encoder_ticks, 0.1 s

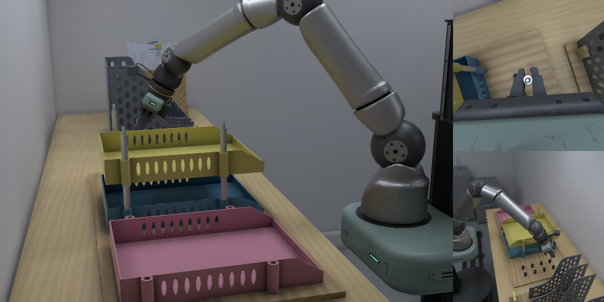R joints 33 31 -9 88 30 37 -46, 584 -380 127, 49 -12 -86, -23 -97 0, 12. Torso joints 363. Camera 683 1134 468, -21 -94 -25, -97 22 -1
2425,2399,1951,3052,2386,2464,1521,12,363

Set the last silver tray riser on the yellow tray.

2410,2321,1940,3115,2366,2478,1537,0,363
